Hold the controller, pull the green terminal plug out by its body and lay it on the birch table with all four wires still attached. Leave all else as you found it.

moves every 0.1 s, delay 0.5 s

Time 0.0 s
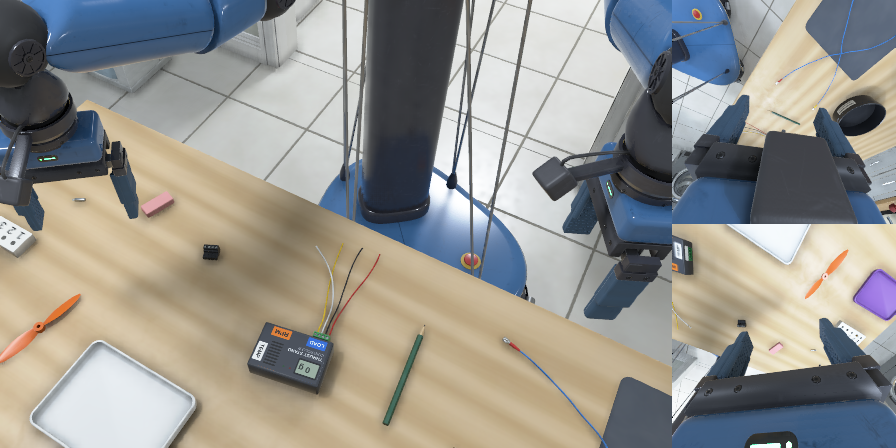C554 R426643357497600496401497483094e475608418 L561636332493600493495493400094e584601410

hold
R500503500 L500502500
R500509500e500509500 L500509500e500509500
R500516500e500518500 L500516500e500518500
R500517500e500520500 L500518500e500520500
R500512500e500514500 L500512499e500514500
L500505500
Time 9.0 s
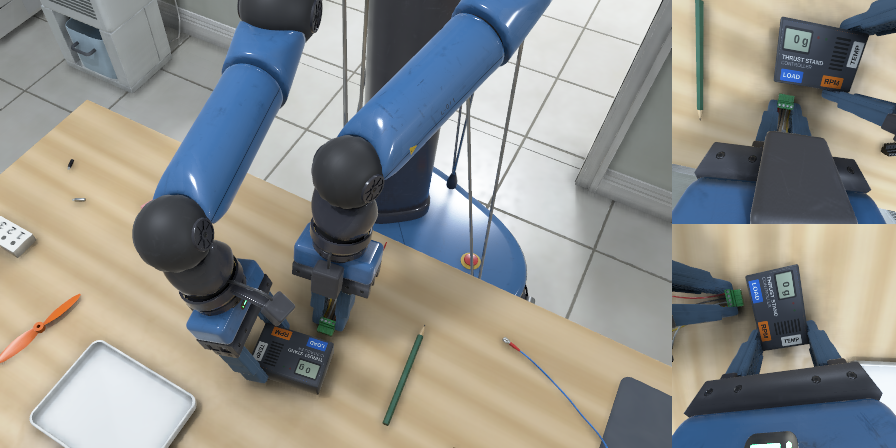C554 R476679330531595489466500406061e481615412 L495680342491597479407499536020e553596408

R501499500500500500520 L500500500500500500516
hold
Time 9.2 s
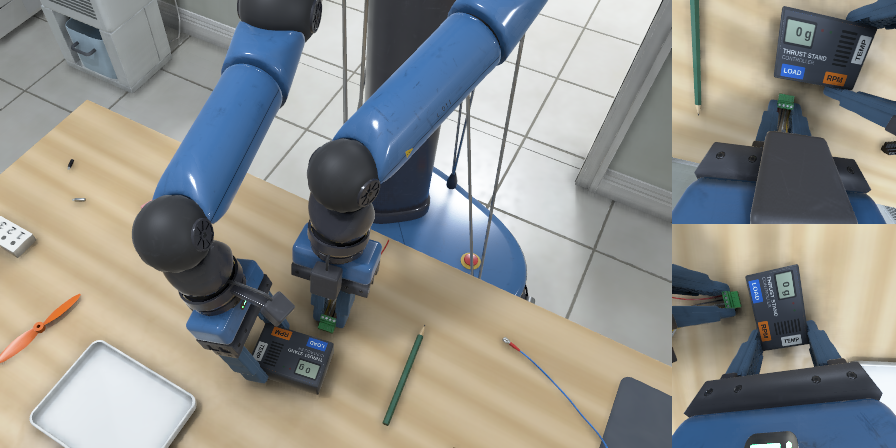C554 R476679330531594489466500406061e481615412 L495681343493598483406500534020e552594406

hold
hold
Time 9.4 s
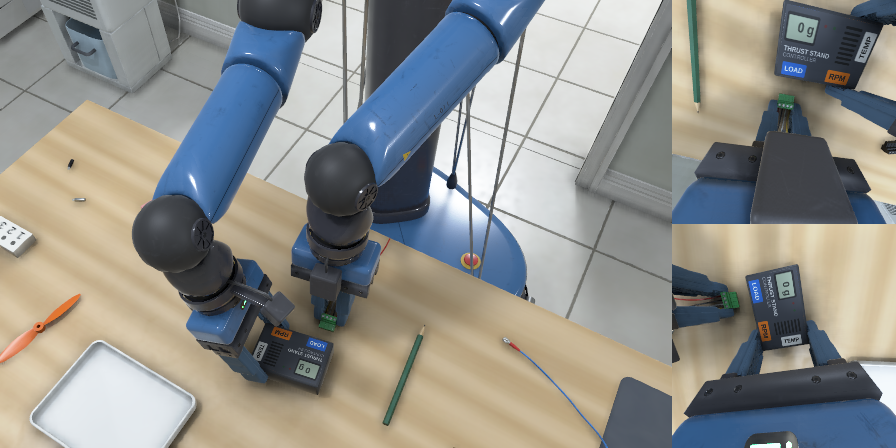C554 R476679330531594489466500406061e481615412 L496681344495599486406500534020e550592404

hold
hold
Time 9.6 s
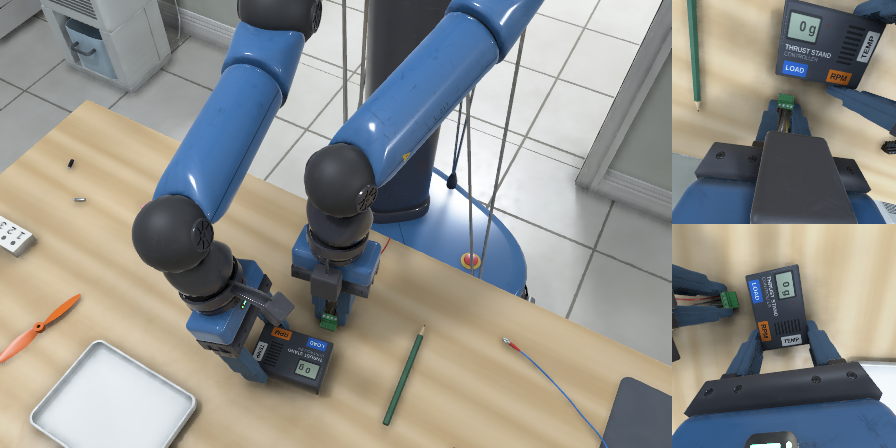C554 R476679330531594489466500406061e481615412 L496681344495599486406500534020e550592404

hold
R498496501 L500495500499500501500
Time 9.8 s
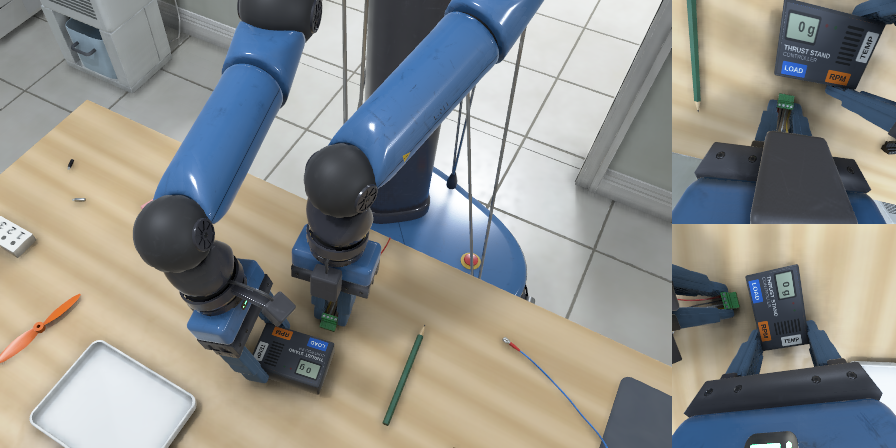C554 R476679330531595489466500406061e481615412 L496681344495599486406500534028e550592404

R496489502 L500488501497500501500
R493479503 L501479504495500502500
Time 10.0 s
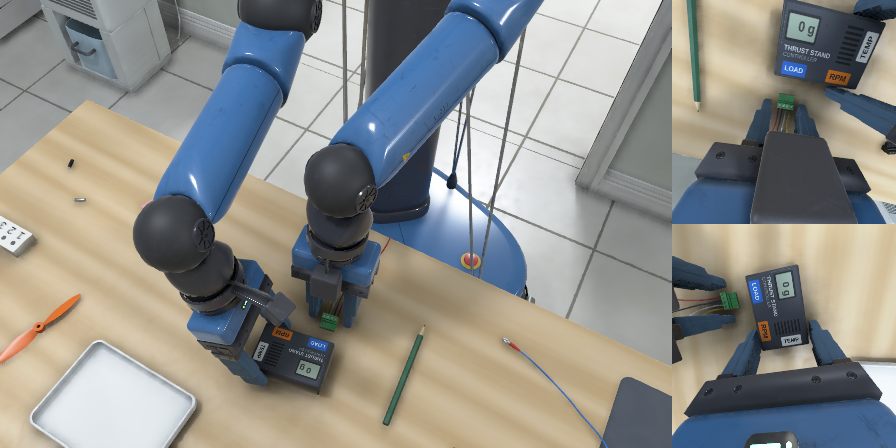C554 R476679330531595489466500406075e481615412 L496681344495599486406500534036e550592404

R491470503 L502470506494500502500
R490466504 L503466508493500502500
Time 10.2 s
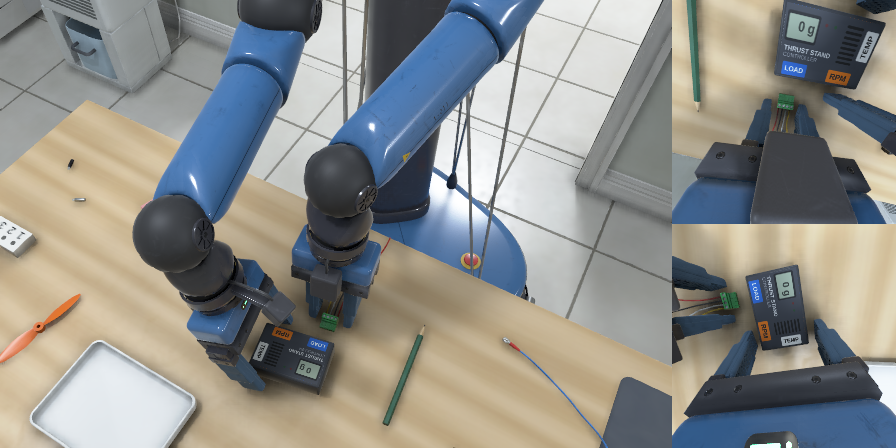C554 R476679330531594489466500406081e481615412 L496681344495599486406500534036e550592404

R489466504 L503465509492500503500
R490471503 L503471509493500502500
